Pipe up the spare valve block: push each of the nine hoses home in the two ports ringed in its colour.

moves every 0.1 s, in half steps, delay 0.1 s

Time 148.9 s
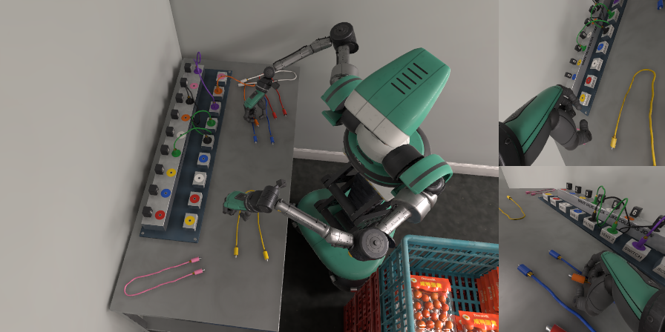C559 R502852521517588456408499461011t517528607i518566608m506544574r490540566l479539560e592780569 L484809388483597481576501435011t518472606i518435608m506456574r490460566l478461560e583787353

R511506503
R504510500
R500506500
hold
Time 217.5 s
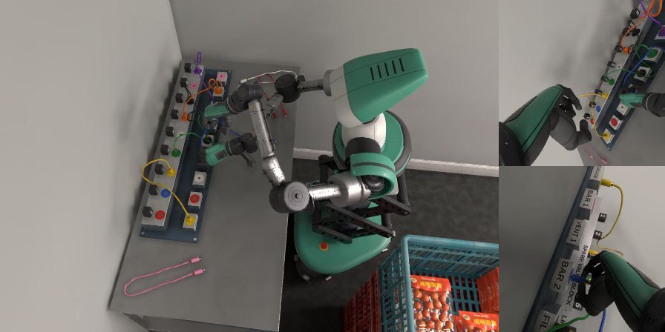C559 R445838469427545551439491421001t516536606i518559608m506545562r490543556l478542551e536818538 L467768445482593467589501455011t517472606i518435608m506456574r490460566l478461560e525764381

R504530500490500506500
R503532501491500505500
R501536502493500504500t506525481i506473479
R501536502494500501500
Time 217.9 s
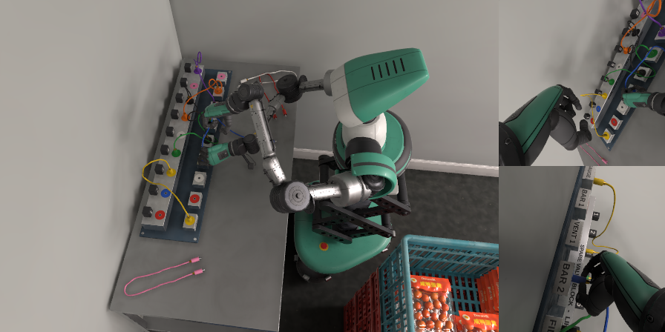C559 R445839468424543548440481422001t514536605i518559608m506545562r490543556l478542551e537821539 L467768445482593467589501455011t517472606i518435608m506456574r490460566l478461560e525764381

R499532503496500500500
R499530503497500499500
R499528503
R500518500508500493500
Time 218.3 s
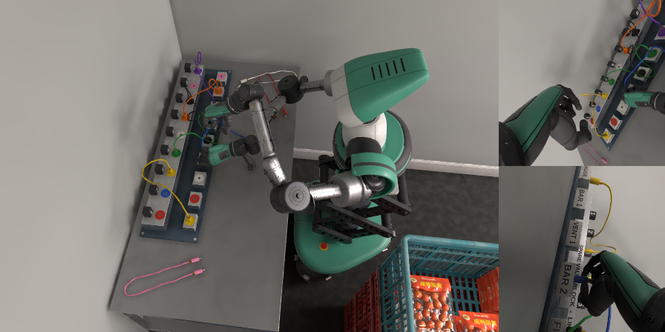C559 R445840468423544546441477423000t512538604i518560608m506545562r490543556l478542551e538822539 L467768445482593467589501455011t517472606i518435608m506456574r490460566l478461560e525764381

R501508497517500486500
R501500497519500485500
R501494497514500488500
R501494497508500493500
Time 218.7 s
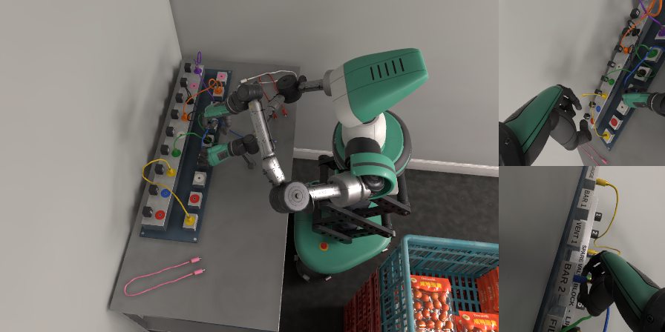C559 R445839468426545551439489421000t514537605i519560608m506545562r490543556l478542551e536819537 L466768445483593467589501455011t517472606i518435608m506456574r490460566l478461560e525764382

hold
hold
Rt504520486i504478485
Rt501507496i501491496
R503498498t500499500i500501500 L502500499
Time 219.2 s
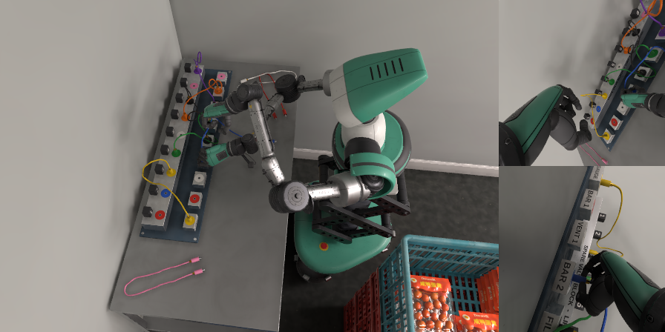C559 R445839468427545552439492421001t515536606i518559608m506545562r490543556l478542551e535818537 L466768445483593467589501455011t517472606i518435608m506456574r490460566l478461560e525764382

Rt500499500
Rt500498500i500502500
Rt500498499i500502499
Rt500494500i499505499m500499502r500499502l500499501
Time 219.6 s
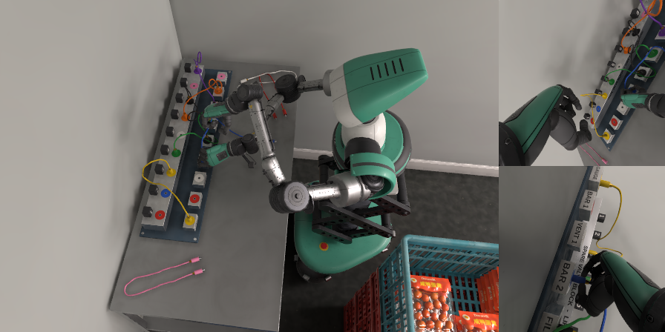C559 R445839468427545551439492421005t515534606i518562608m506545562r490543556l478542551e535818537 L467768445483593467589501455011t517472606i518435608m506456574r490460566l478461560e525764381

Rt501494500i499506499m500499506
Ri499503500r500499505l501498505
Rt502499500m500500506r500499504l501499504
Ri500499500m500500506r500499507l501499506
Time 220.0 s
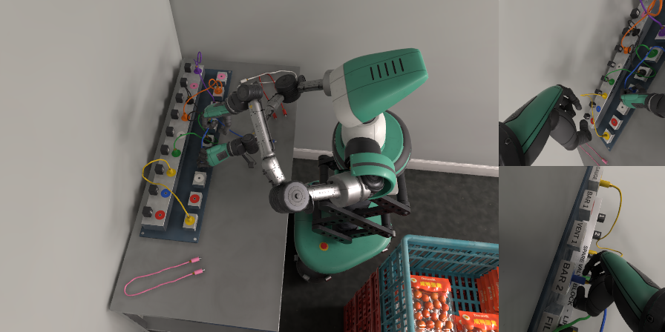C559 R445839468427545552439492421012t517528606i517566608m506544569r490541561l479540555e535818537 L466768445483593467589501455011t517472606i518435608m506456574r490460566l478461560e525764381

Rt501500501i500499500
R503498498m500499504r500499504l500499504
R520482491499502498500m500500502r500500502l500500502
R541464484498502497500l500500501
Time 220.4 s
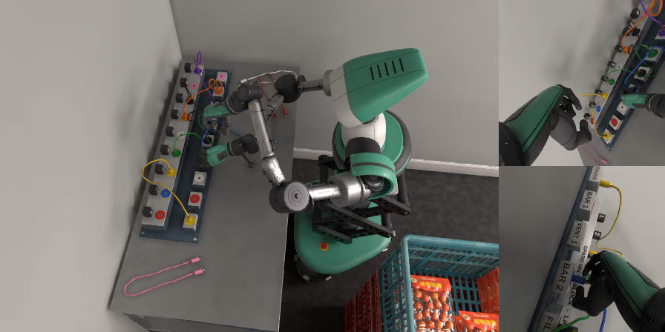C559 R447837467428546552439492421012t517528607i517566608m506543574r490540565l478539559e535818537 L466768445483593467589501455011t517472606i518435608m506456574r490460566l478461560e525764381

R555450483493506488500e492484498
R560446489487512477500e489480492
R561448498484514472500
R558454506484514470500
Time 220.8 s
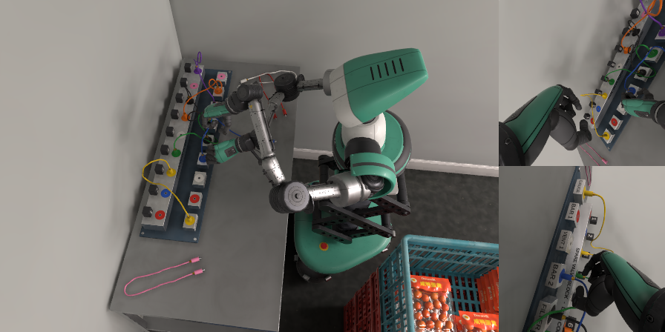C559 R461826465440561552432495427012t517528607i517566608m506544574r490540566l478539559e534815536 L467768445483593467589501455011t517472606i518435608m506456574r490460566l478461560e525764381

R559456515481512469500
R561454523481510469500
R564456538481508469500
R565462551479504470500
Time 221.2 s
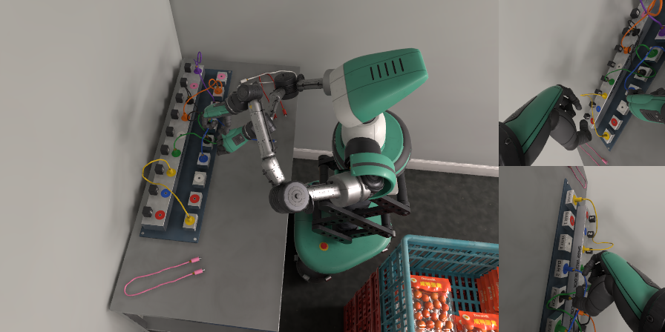C559 R473819470456577546428499431012t517528607i517566608m506544574r490540566l479539559e534814539 L466768445483593467589501455011t517472606i518435608m506456574r490460566l478461560e525764381

R561472569477500471500
R554480585478498473500 L502502503
R543488595482494476500 L512516514502506495500
R533490601481488478500 L524532523506514490500
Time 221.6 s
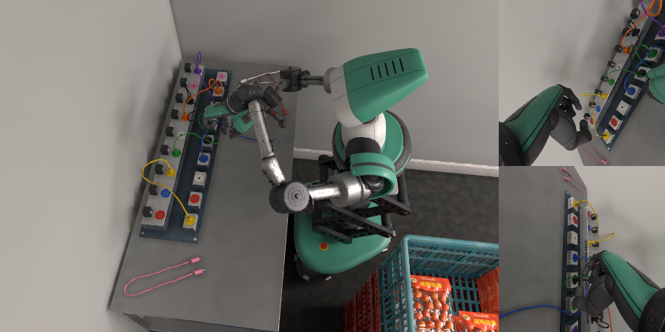C559 R485815486470590532429502429012t517528607i517566608m506544574r490540566l479539559e542817552 L468770446483593468589500453011t517472606i518435608m506456574r490460566l478461560e524764381

R527490602483484482500 L529540527507522484500
R523488604485482485500 L533544530510526481500e495526491
R522482602490478490500e566492569 L536548535511528478500e496528489
R521474600492476493500 L539554538512530477500
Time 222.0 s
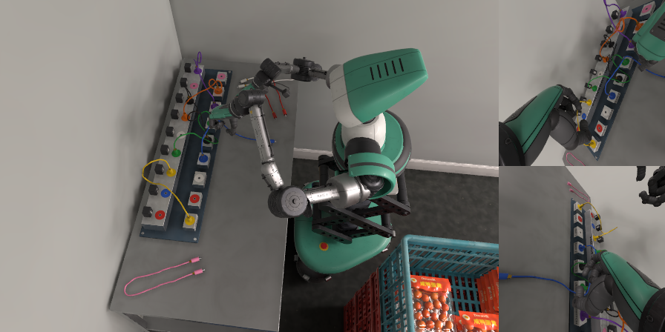C559 R491811509476596517442500418012t517528607i517566608m506544574r490540566l479539559e556818568 L476781454492597478576492436011t517472606i518435608m506456574r490460566l478461560e523770379

R521468591494480494500 L541558541512530477500
R520470581497484495500 L545564544513530479500
R513476561 L547568547512530480500
R509482541 L548572549511528478500
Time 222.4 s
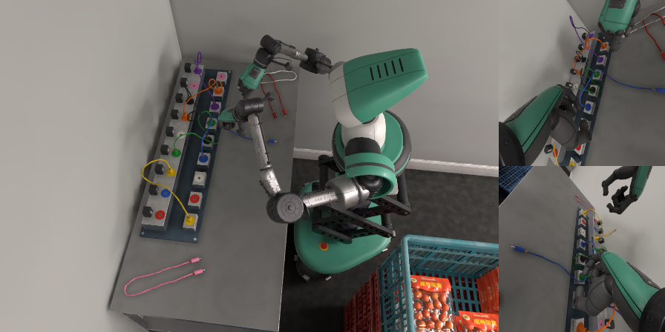C559 R495806523477597512450499413012t517528607i517566608m506544574r490540566l479539559e565815576 L484793463501599486561488421011t517472606i518435608m506456574r490460566l478461560e522780379

R505490522502500499500 L550574550511528478500
R502496508 L550576550512530477500
L550576550513530479500e497550511
R499500498500500500500 L548576549512528480500
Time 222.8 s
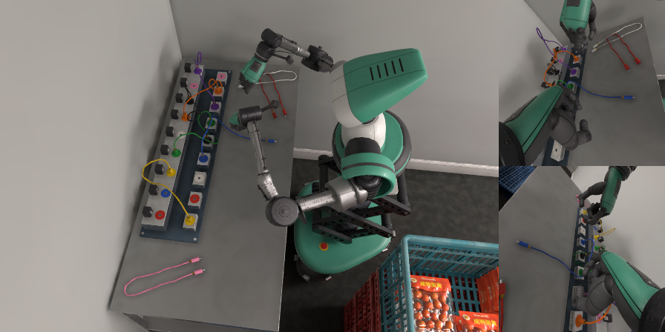C559 R495805526477597513450500413012t517528607i517566608m506544574r490540566l479539559e566814577 L496811475516598493538487408011t517472606i518435608m506456574r490460566l478461560e520791382

L547576547511528478500
L547576547511530478500
L541574546513530479500
L539572542513528479500
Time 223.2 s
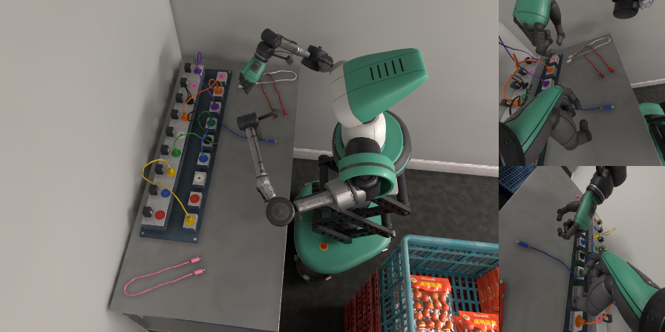C559 R495805526477597513450500413012t517528607i517566608m506544574r490540566l479539559e566814577 L506827485531595496515491401011t517472606i518435608m506456574r490460566l478461560e520803387

L536568537511528478500
L532566533512528480500
L525566529510528481500
L523564524509524484500
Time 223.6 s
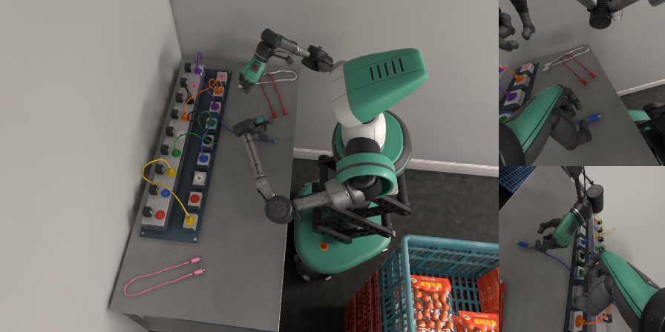C559 R495805526477597513450500413012t517528607i517566608m506544574r490540566l479539559e566814577 L513841492544590495493498400011t517472606i518435608m506456574r490460566l478461560e522814395

L516552516506514490500e508526523
L509540509503506496500e505514509
L504522503502502499500
hold
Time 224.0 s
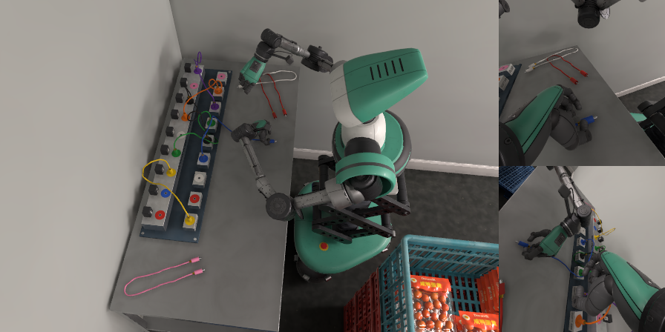C559 R495805526477597513450500413012t517528607i517566608m506544574r490540566l479539559e566814577 L515849494547588495488501401011t517472606i518435608m506456574r490460566l478461560e523818399

hold
hold
L497500495498498501500
L496502489497496499500
L497508490499496498500
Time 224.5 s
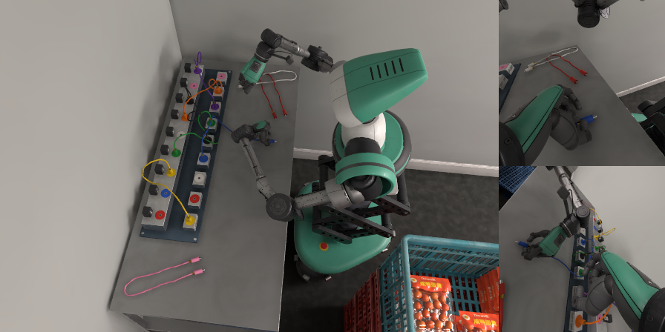C559 R495805526477597513450500413012t517528607i517566608m506544574r490540566l479539559e566814577 L515849493547588495489500401011t517472606i518435608m506456574r490460566l478461560e523818397

L501512497
L500514500
L500514500
L500516500
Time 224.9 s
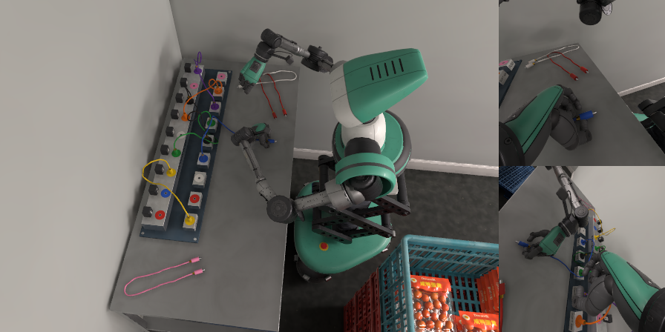C559 R495805526477597513450500413012t517528607i517566608m506544574r490540566l479539559e566814577 L514852492547588496491500400011t517472606i518435608m506456574r490460566l478461560e524819397

L500514500
L500508500
hold
hold
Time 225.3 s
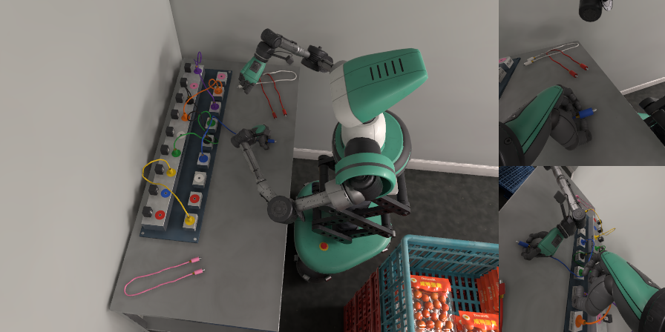C559 R495805526477597513450500413012t517528607i517566608m506544574r490540566l479539559e566814577 L514854492547588496491500400011t517472606i518435608m506456574r490460566l478461560e524820397

Lt500495500i500505500
hold
L502500499
Li501505500
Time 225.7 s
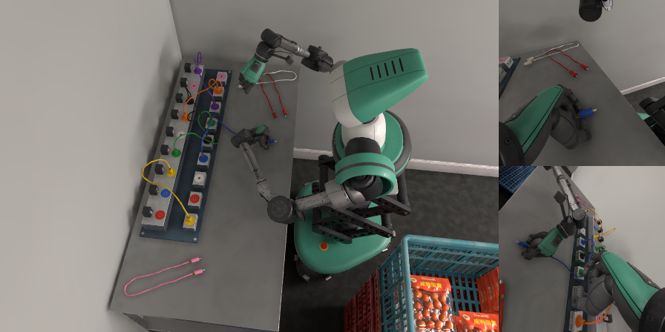C559 R495805526477597513450500413012t517528607i517566608m506544574r490540566l479539559e566814577 L514854492547588496491500400005t518468606i518439608m506456574r490460566l478461560e524820397

Lt500499500i501505500
Lt500503500i500501500
Lt501490495i502511494m500500498r500500498l501500499
Lt502478487i504520486m500500497r500500497l501500497
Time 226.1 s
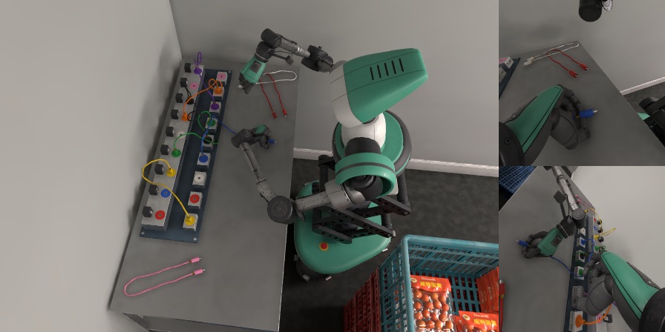C559 R495805526477597513450500413012t517528607i517566608m506544574r490540566l479539559e566814577 L514854492547588496491500400005t517469606i518441608m506456574r490460566l478461560e524820397

L500500500t504471481i506525480m500500497
Lt504475485i505522484m500500497r500500497l501500497
L501496502t503480488i504519488m500500497r500500497l501500497
L501488502t502484491i503515491m500500497
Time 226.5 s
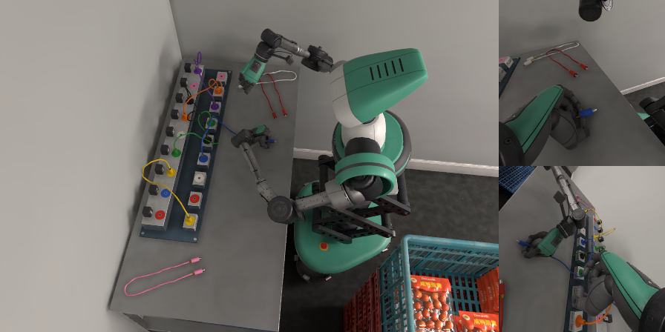C559 R495805526477597513450500413012t517528607i517566608m506544574r490540566l479539559e566814577 L514854492547588496491500400001t518465606i519442607m506456570r490460563l479461556e524820397

L500478500t502488493i503513493m500500497r500500497l500500498
L500466500m500500497r500499497l500500498
L500466500
Lt501487493m500500497r500499497l500499498
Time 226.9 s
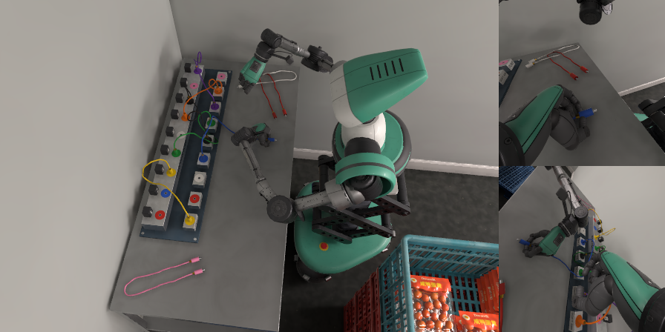C559 R495805526477597513450500413012t517528607i517566608m506544574r490540566l479539559e566814577 L514848493547588496491500400002t518466606i518442607m506456566r490460559l479461553e523818397

hold
hold
L491470491m500499498r500499499l500499499
L479442482498500501500
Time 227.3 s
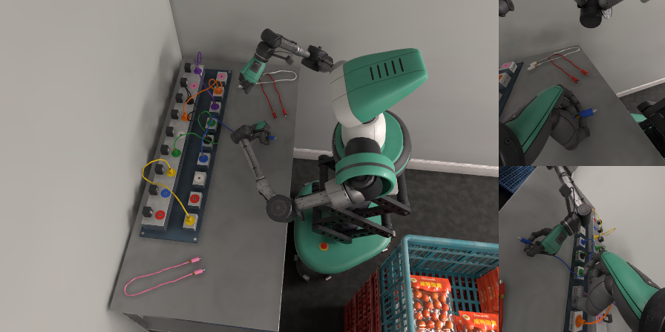C559 R495805526477597513450500413012t517528607i517566608m506544574r490540566l479539559e566814577 L514847492547588496490500400002t518466606i518442607m506456564r490459557l478460552e523817397

L461432467499496507500e488460479
L444438453502494515500r500498499l500499499e491458466
L439448447502492524500
L440460449501490531500
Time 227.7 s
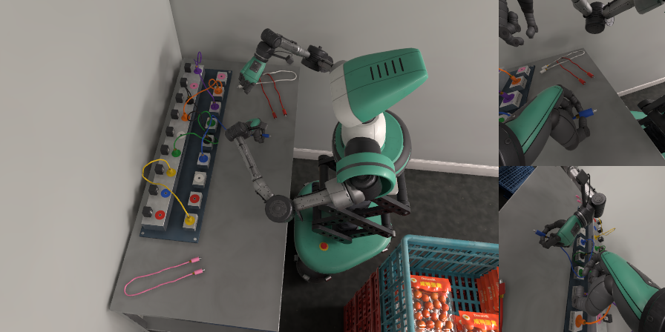C559 R495805526477597513450500413012t517528607i517566608m506544574r490540566l479539559e566814577 L505834485540591498494500400002t518466606i518442607m506455563r490458556l478459551e521809391

L441470451502488536500t502484491i503515491
L441476451502488536500
L441480451500488537500t501487493i502513493
L441482451499490535500i502513493
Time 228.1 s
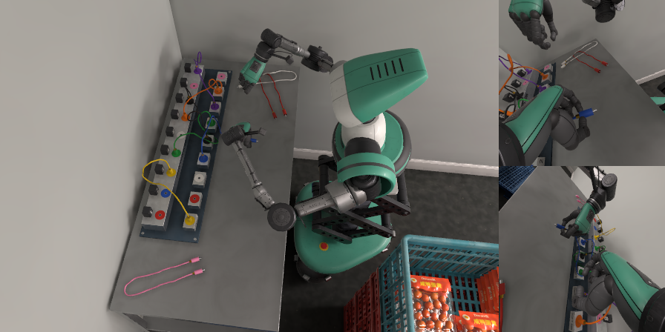C559 R495805526477597513450500413012t517528607i517566608m506544574r490540566l479539559e566814577 L491828474516599501502501400002t518466606i519442607m506455563r490457556l478458550e523805381

L440484453499490535500
L438486454497488536500
L438490454497488536500
L438492454497488536500e516486466
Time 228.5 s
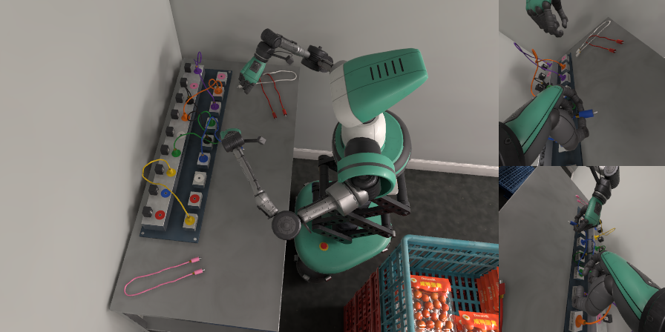C559 R495805526477597513450500413012t517528607i517566608m506544574r490540566l479539559e566814577 L477825464489599499511501401002t516466606i521443608m506455563r490457556l478458550e526803373

L436494455495488537500t504487493
L436494455495488537500
L437498457494490535500t504485491i501514491
L437500460494490535500t504487492i501513492
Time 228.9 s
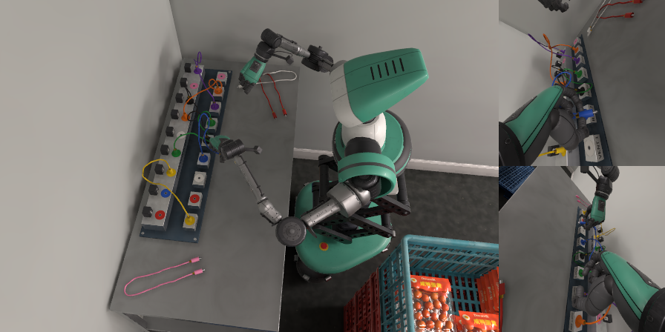C559 R495805526477597513450500413012t517528607i517566608m506544574r490540566l479539559e567814577 L462824454464593494519501402002t517466606i521443608m506455563r490457556l478458550e529801367

L435502461493488536500
L434502459493488536500t503484490i503515491
L434504459492488534500t503481489i504517489
L433506462492490534500t503478487i505519487
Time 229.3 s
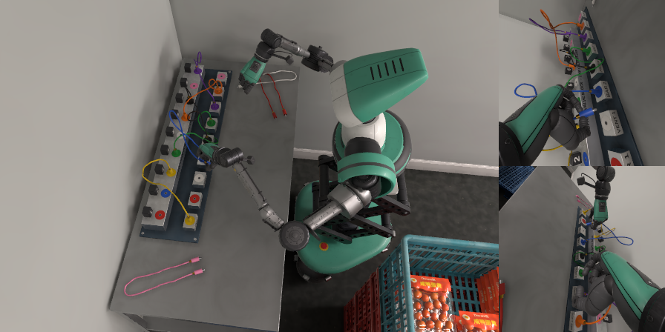C559 R495805526477597513450500413012t517528607i517566608m506544574r490540566l479539559e566814577 L447823444442580485527502404002t519466606i519443607m506455563r490457556l478458550e531803365

L433508462490490535500t503476484i505522484
L432508460490488535500t504474482i506524482
L431510458490488535500t503473480i506524480
L431512458489490534500e499514507
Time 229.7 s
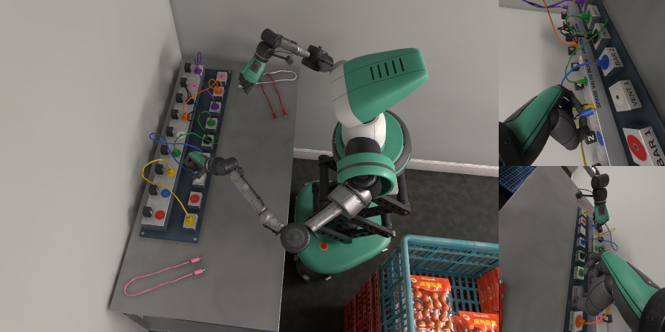C559 R495805526477597513450500413012t517528607i517566608m506544574r490540566l479539559e566814577 L431825435426562474535503406001t519465606i518443607m506455563r490457556l478458550e531806365

L427516456490492528500e495510512
L426514454493494520500e491508516
L441512460
L458506470t503472480i506527479
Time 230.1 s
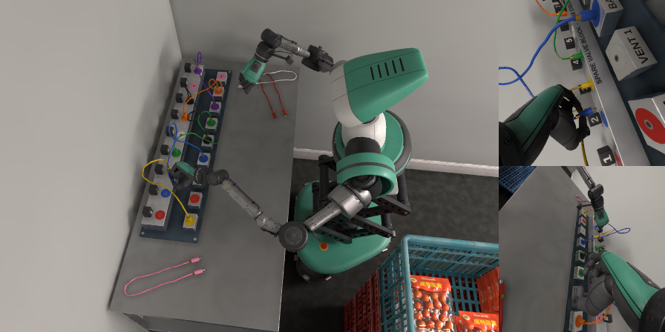C559 R495805526477597513450500413012t517528607i517566608m506544574r490540566l479539559e566814577 L416827425418547466540503408001t518465606i518442607m506455563r490457556l478458550e530807368

L478500485501500502500t503474481i506526481
L494500494t503477485i505523484m500499499r499499499
Lt502481488i504520487m500499498r499499498l500499499
Lt501485492i503516491
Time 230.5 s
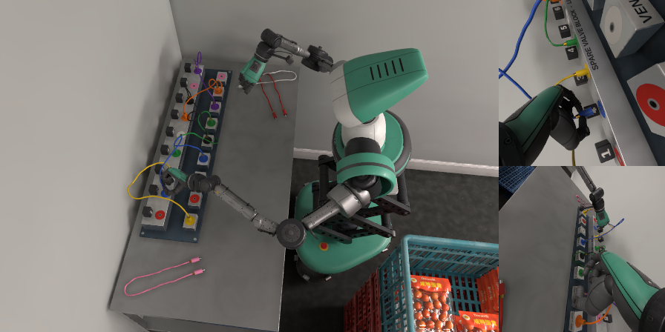C559 R495805526477597513450500413012t517528607i517566608m506544574r490540566l479539559e566814577 L412828422418546466540503408001t518465606i519442608m506455562r490456555l478458550e529807369

Lt501486492i503515492
Lm500500501r500500501l501500501
hold
hold
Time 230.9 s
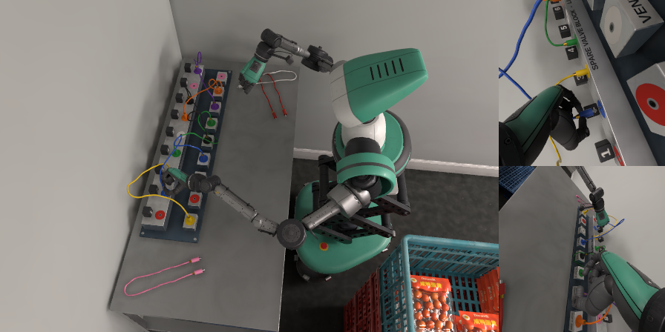C559 R495805526477597513450500413012t517528607i517566608m506544574r490540566l479539559e566814577 L412828422418546466540503408002t517466606i518443608m506454561r490456555l478457550e529807369

hold
hold
hold
hold
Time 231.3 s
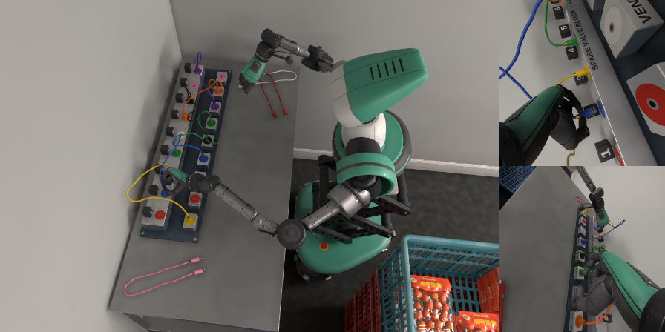C559 R495805526477597513450500413012t517528607i517566608m506544574r490540566l479539559e566814577 L412828422418546466540503408002t517466606i518443608m506454562r490456555l478457550e529807369

hold
hold
hold
hold
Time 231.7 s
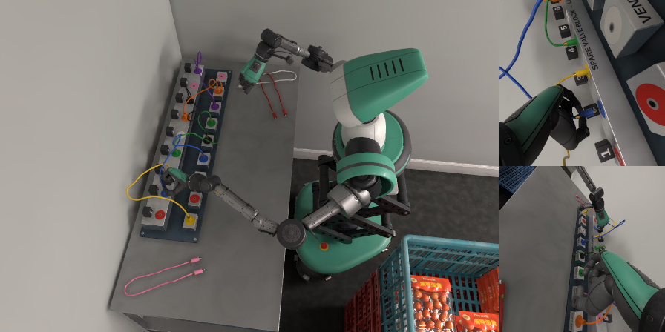C559 R495805526477597513450500413012t517528607i517566608m506544574r490540566l479539559e566814577 L412828422418546466540503408002t517466606i518443608m506454562r490456555l478457550e529807369

L493504499504500503500
L489510497507500505500
L492512498506500503500
L497510499
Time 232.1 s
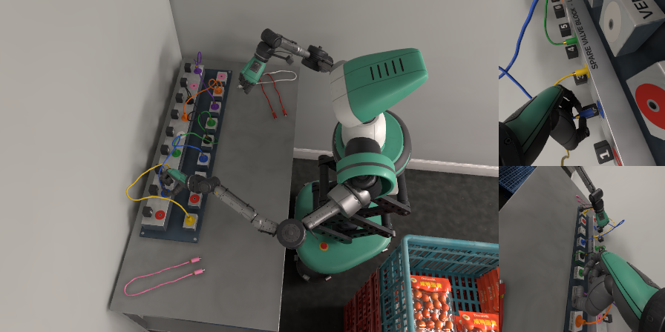C559 R495805526477597513450500413012t517528607i517566608m506544574r490540566l479539559e566814577 L410830422417546468540507408002t517466606i518443608m506454562r490456555l478457550e529808370

L501508502
L501508502
L500508500502500499500
L502510499503500501500t503483491i504516490m500501501r500501500l500501500
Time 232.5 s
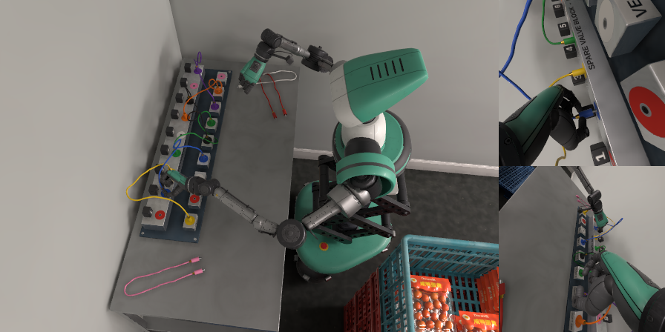C559 R496805526477597513450500413012t517528607i517566608m506544574r490540566l479539559e566814577 L410831422417546468539508408002t516466606i518443608m506454562r490456555l478457551e529809370

L503512498503500501500t503481489i504519488
L504514500503500501500t504478486i505521485
L504516500504500500500t505476484i505523483
L504516500504500500500t506473481i506525480
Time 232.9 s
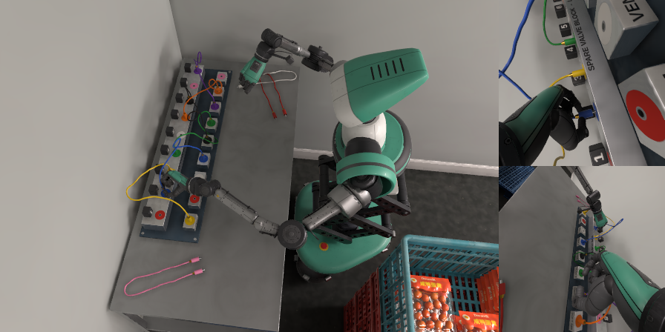C559 R496805526477597513450500413012t517528607i517566608m506544574r490540566l479539559e566814577 L411831422416545470539511409002t515465606i518442608m506455563r490457556l478458551e530811370

L502516499t507471479i507527478
hold
hold
hold
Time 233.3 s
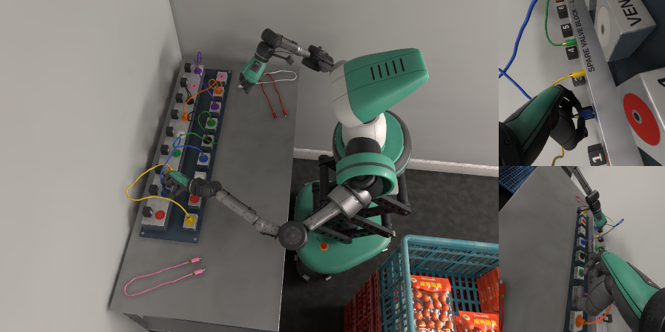C559 R496805526477597513450500413012t517528607i517566608m506544574r490540566l479539559e566814577 L411832422416545470539512409001t514465606i518442608m506455563r490457556l478458551e531811369

hold
hold
L499516498502500499500
L498520497509500504500
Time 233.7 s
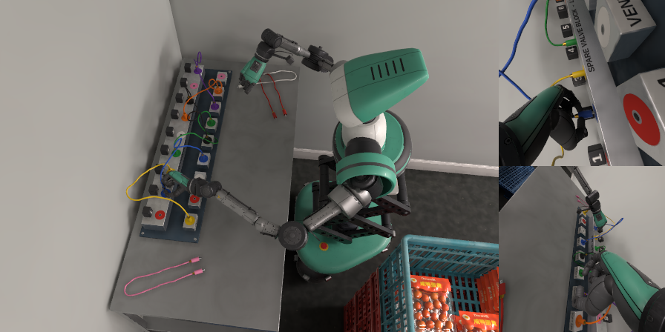C559 R496805526477597513450500413012t517528607i517566608m506544574r490540566l479539559e566814577 L411832422416545470539513409001t514465606i518442608m506455563r490457556l478458551e531811369

L499528494516500505500
L500532496514498504500
L498538497507498501500
L498542497504500500500
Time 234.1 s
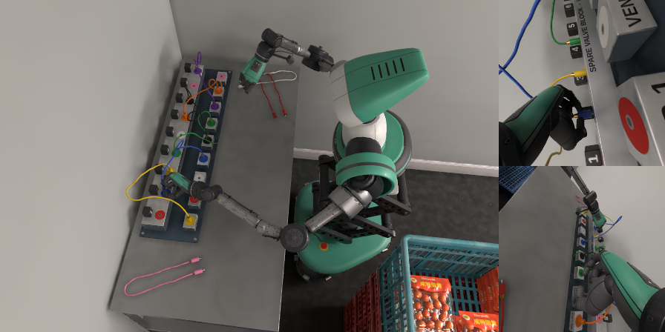C559 R496805526477597513450500413012t517528607i517566608m506544574r490540566l479539559e566814577 L411833422414544474538523411000t511464606i518442608m506455563r490457556l478458551e533816370

L495544496
hold
L496540493500498496500
hold
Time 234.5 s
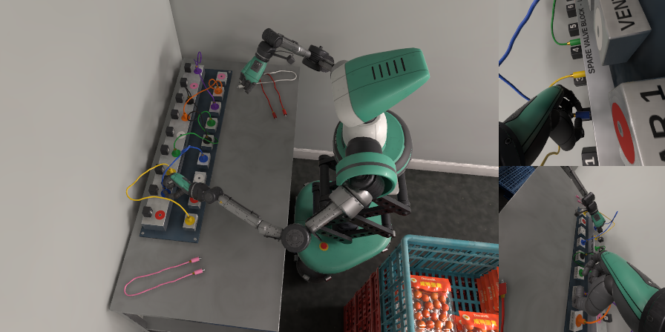C559 R496805526477597513450500413012t517528607i517566608m506544574r490540566l479539559e566814577 L411834422413543476538525411000t509463605i518442608m506455563r490457556l478458551e533817370

L496536493
L498520497495500496500
L501510497493500495500
L501502497491498496500
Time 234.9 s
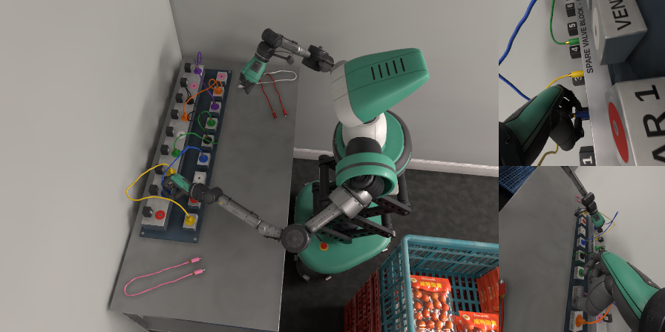C559 R496805526477597513450500413012t517528607i517566608m506544574r490540566l479539559e566814577 L411835422414544475538524411000t509463605i518442608m506455563r490457556l478458551e533816370

L501496497494498497500
L501496497
hold
Lt510474482i506527480
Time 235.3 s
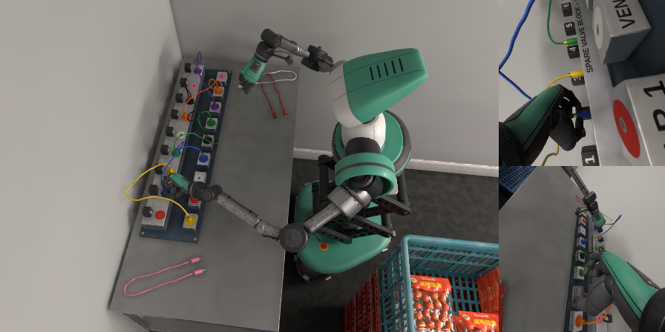C559 R495805526477597513450500413012t517528607i517566608m506544574r490540566l479539559e566814577 L411834422415545473539520410000t511463605i518442608m506455563r490457556l478458551e532815369

Lt510474481
Lt510473480i507528478
hold
hold
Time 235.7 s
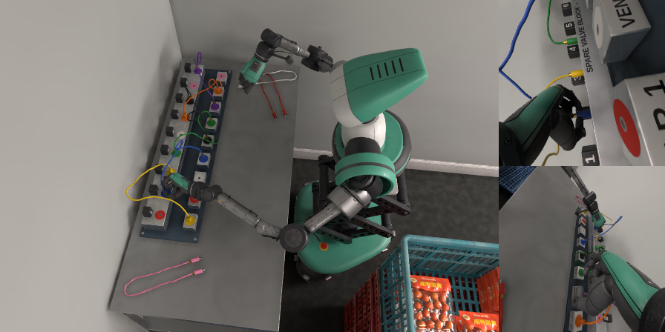C559 R495805526477597513450500413012t517528607i517566608m506544574r490540566l479539559e566814577 L411834422415545473539520410000t511463605i519442608m506455563r490457556l478458551e532815369

hold
hold
Re496508493
Re485524481
